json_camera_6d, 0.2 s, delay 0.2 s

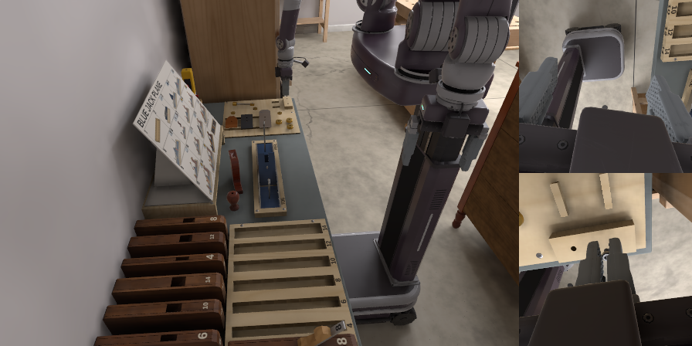R 120 -372 1531, 5 79 62, -5 -61 79, 9. L 338 -26 643, 4 78 63, -97 -11 20, 94. Base. Camera 716, -5 -78 -62
{"right": {"position": [0.120, -0.372, 1.531], "rotation": [-0.997, 0.072, -0.010, -0.052, -0.614, 0.788], "gripper": 0.009}, "left": {"position": [0.338, -0.026, 0.643], "rotation": [-0.224, 0.618, -0.753, -0.974, -0.107, 0.201], "gripper": 0.094}, "base": [0.000, 0.000, 0.000]}

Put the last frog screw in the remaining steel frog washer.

{"right": {"position": [0.112, -0.357, 1.448], "rotation": [-0.990, 0.140, 0.016, -0.066, -0.562, 0.824], "gripper": 0.000}, "left": {"position": [0.338, -0.026, 0.643], "rotation": [-0.224, 0.620, -0.752, -0.974, -0.108, 0.201], "gripper": 0.094}, "base": [0.000, 0.000, 0.000]}
